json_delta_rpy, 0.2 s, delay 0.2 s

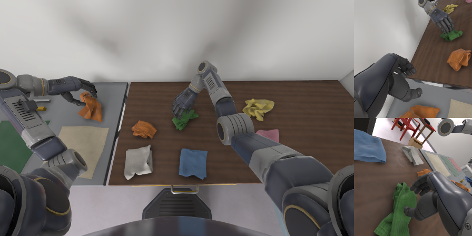R 513 -33 861, -10 11 -99, -65 75 15, 42, tips 15 18 124, 21 76 125, 4 75 126, -13 76 122, -28 78 110. L 495 372 1002, 15 -19 -97, -61 75 -25, 40, tips 15 -19 125, 21 -74 126, 4 -75 125, -12 -75 122, -28 -77 109. Base. Head 0 57. Camera 104 1 1471, 54 0 -84, 0 -100 0

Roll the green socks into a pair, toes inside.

{"right": {"position": {"x": -0.2, "y": -0.1, "z": -7.5}}}
